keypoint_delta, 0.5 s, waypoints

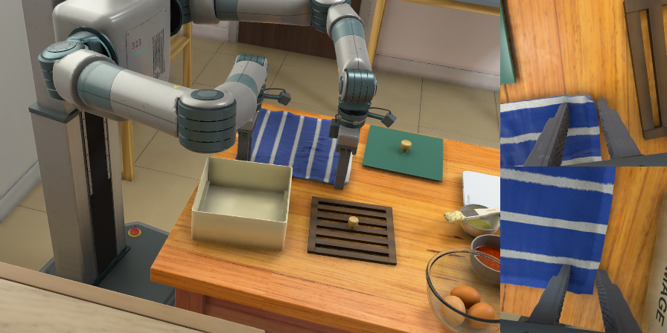R 46 902 1251, 0 100 1, -19 1 -98, 38. L 284 902 1204, 0 100 0, -20 0 -98, 40. Base. Camera 917, 4 59 81, 100 -7 0

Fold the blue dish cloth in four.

R499503500494500472505499526 L500504501504500523494500475
